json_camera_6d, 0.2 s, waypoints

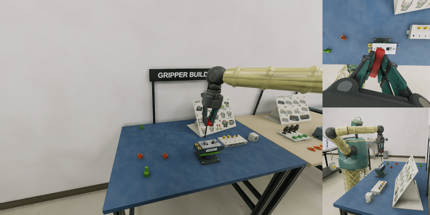R 250 72 575, 0 92 38, 100 3 -7, 19. Base. Camera 560, 0 -92 -39
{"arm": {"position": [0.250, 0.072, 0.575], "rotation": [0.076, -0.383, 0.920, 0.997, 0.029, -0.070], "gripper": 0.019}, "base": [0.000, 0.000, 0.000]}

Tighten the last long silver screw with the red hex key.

{"arm": {"position": [0.243, 0.080, 0.577], "rotation": [-0.312, -0.366, 0.877, 0.950, -0.113, 0.291], "gripper": 0.000}, "base": [0.000, 0.000, 0.000]}
